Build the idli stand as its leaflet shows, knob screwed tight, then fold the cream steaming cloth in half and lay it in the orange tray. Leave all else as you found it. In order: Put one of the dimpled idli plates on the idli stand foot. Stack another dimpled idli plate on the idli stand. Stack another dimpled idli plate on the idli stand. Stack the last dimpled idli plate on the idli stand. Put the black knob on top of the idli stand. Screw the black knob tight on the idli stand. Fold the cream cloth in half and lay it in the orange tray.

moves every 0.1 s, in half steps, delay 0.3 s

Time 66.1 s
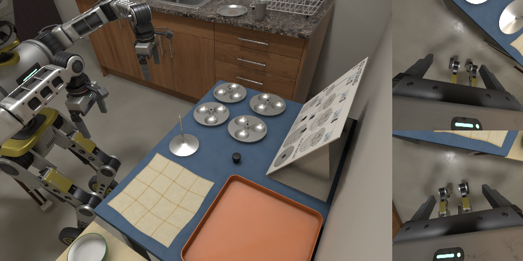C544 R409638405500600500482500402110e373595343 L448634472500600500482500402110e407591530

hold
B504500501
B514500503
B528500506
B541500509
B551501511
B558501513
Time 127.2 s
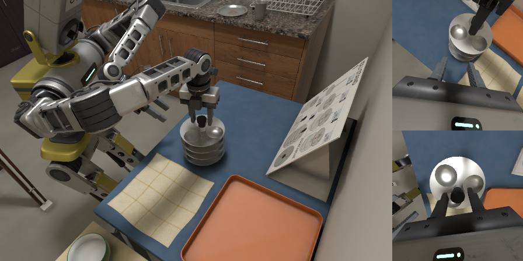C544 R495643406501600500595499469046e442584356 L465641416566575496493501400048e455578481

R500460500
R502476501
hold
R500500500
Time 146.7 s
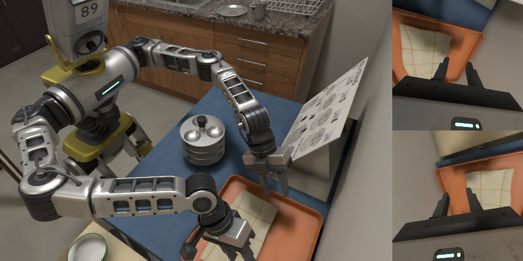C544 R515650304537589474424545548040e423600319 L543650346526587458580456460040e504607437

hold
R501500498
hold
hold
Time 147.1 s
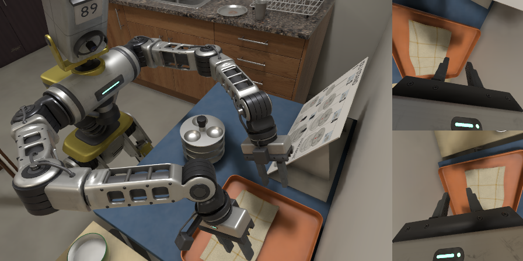C544 R515646305535590475424543548040e423598319 L542646347525588459581458459040e503605436

hold
hold
hold
hold
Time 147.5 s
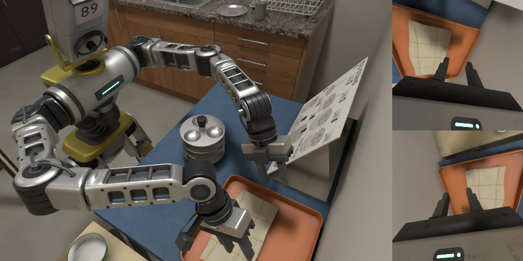C544 R515646305535590475424543548040e423598319 L542646347525588459581458459040e503605436

hold
hold
hold
hold
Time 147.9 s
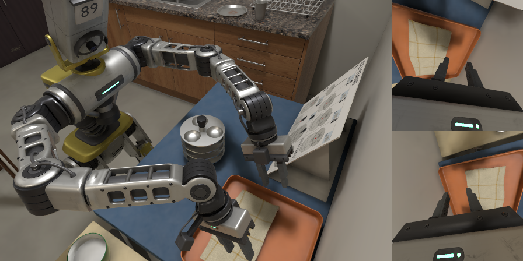C544 R515646305535590475424543548040e423598319 L542646347525588459581458459040e503605436

done
